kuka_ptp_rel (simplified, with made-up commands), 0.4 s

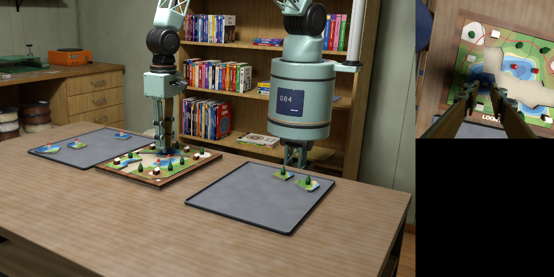R joints 16 53 107 1 20 -112, 755 -208 860, 1 0 -100, 100 9 1, 30. Torso joints 239. Camera 1838 663 1298, -81 -51 -29, -54 84 2

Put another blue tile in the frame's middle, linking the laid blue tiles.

PTP_REL {A1 3.87, A2 -1.34, A3 -0.46, A4 -0.18, A5 2.09, A6 -2.57}
GRIP(29.6)
